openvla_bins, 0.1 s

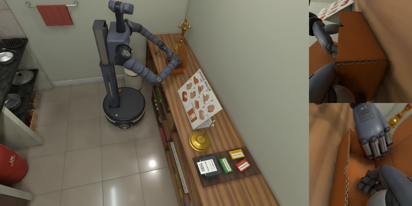R 200 -369 1750, -7 59 81, 22 -78 59, 39, tips 16 21 123, 20 75 125, 4 76 125, -13 77 122, -27 80 109. L 218 -491 1828, 71 31 64, -29 -70 66, 6, tips 12 -42 124, 21 -62 123, 5 -63 124, -12 -65 121, -27 -67 109. Base. Camera 1186, 7 -59 -80

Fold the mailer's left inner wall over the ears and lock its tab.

128 128 128 128 128 128 111 128 127 128 129 129 128 128 128 128 128 128 128 128 128 128 128 130 131 128 128 128 0 133 128 129 127 129 128 128 128 128 128 127 129 128 128 128 128 128 128
